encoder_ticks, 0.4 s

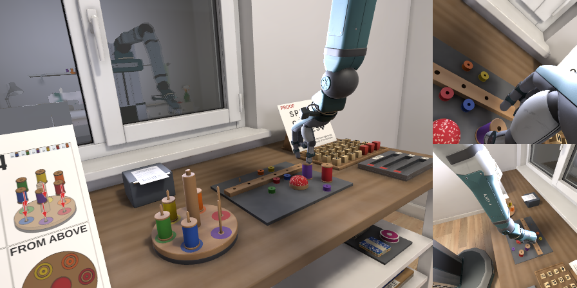R joints 11 78 90 -26 1, 612 -92 79, 0 1 -100, 98 -20 0, 22, tips 15 21 125, 15 73 126, 6 44 74. Torso joints 863. Base. Camera 97 427 323, 87 -42 -26, -45 -89 -9
2173,2940,3076,1754,2054,22,15,21,125,15,73,126,6,44,74,863,0,0,2048

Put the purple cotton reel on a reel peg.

2191,2944,3070,1758,2047,22,15,22,124,15,72,125,6,44,75,863,0,0,2048
